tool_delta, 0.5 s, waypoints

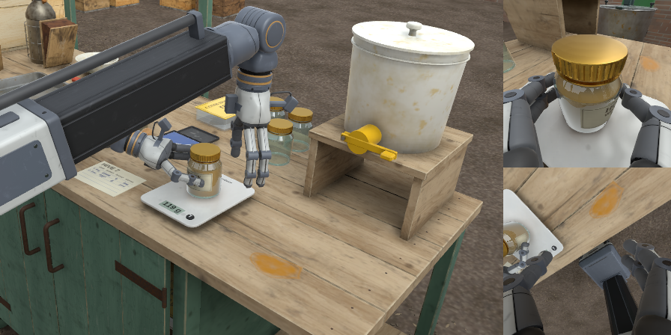R 23 455 889, -2 100 -1, 32 0 -95, 95, tips 0 -57 145, 12 56 147, -12 56 147. L -62 587 1093, 95 28 -16, -17 2 -98, 76, tips 0 48 145, 12 -44 146, -12 -45 146. Camera 654, 4 46 89, 100 -8 0

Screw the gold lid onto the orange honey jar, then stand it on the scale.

R500500500500500500501t500500500i500500500m500501500 L504501456500500500537t500518501i500480501m500482501
